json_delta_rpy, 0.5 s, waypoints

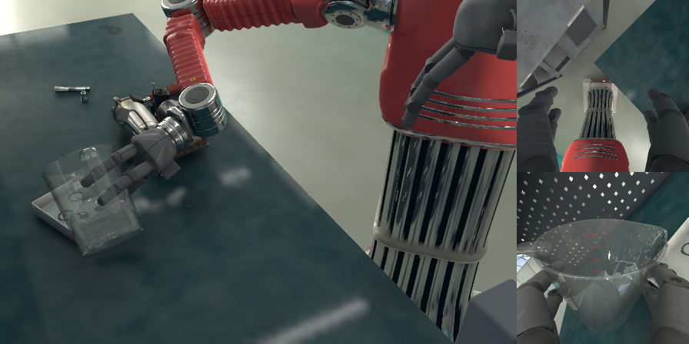R 514 -555 118, 84 -46 -29, -51 -45 -74, 113, tips 18 -62 147, 18 67 147, -18 61 147, -18 -60 147. L 506 -24 353, 0 0 -100, 0 -100 0, 126, tips 18 74 147, 18 -74 147, -18 -74 147, -18 74 147. Camera 1117 -102 685, -77 -23 -59, -29 96 0

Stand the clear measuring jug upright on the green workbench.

{"right": {"position": {"x": 17.8, "y": 14.6, "z": 19.8}, "rotation": {"roll": -19.8, "pitch": 14.7, "yaw": 4.0}, "grip": 0.78, "thumb": {"thumb_x": 0.1, "thumb_y": 25.9, "thumb_z": 1.6}, "index": {"index_x": -1.0, "index_y": -44.0, "index_z": 1.0}, "middle": {"middle_x": -1.0, "middle_y": -43.0, "middle_z": -2.0}, "ring": {"ring_x": -1.0, "ring_y": 41.0, "ring_z": -2.0}}, "left": {"position": {"x": 0.2, "y": 0.2, "z": -0.1}}}
